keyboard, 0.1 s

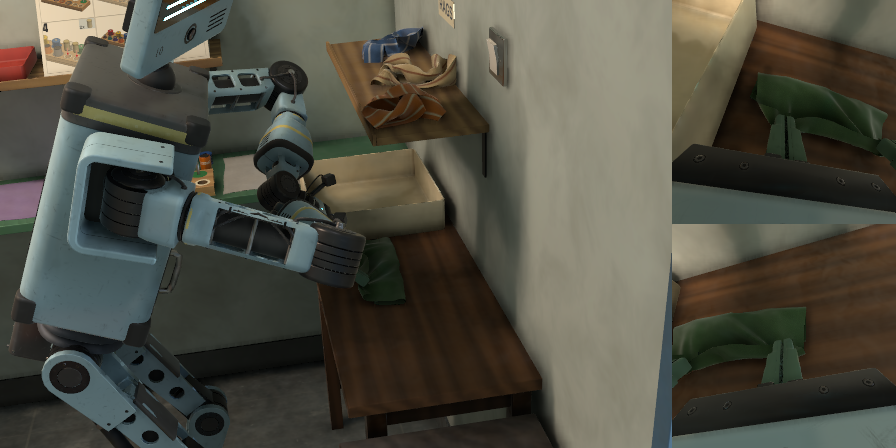R -19 946 1617, 70 70 11, 14 0 -99, 2. L -37 945 1771, 70 71 9, 13 0 -99, 2. Base. Camera 994, -3 45 89, 100 8 0

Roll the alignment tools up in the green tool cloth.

R> f1 x1 L> f1
